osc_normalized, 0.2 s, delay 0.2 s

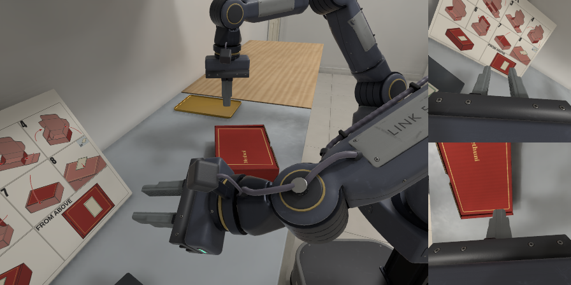R 541 -79 173, 0 0 -100, 100 3 0, 0. L 659 336 192, 89 -32 -33, -17 -89 42, 30. Base. Camera 550 616 468, 4 -85 -53, -100 -3 -2

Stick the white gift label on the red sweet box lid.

[0.000, 0.000, 0.000, 0.000, 0.000, 0.000, 1.00, -0.097, 0.232, -0.083, -0.322, 0.129, 0.020, 0.45, 0.000, 0.000, 0.000]
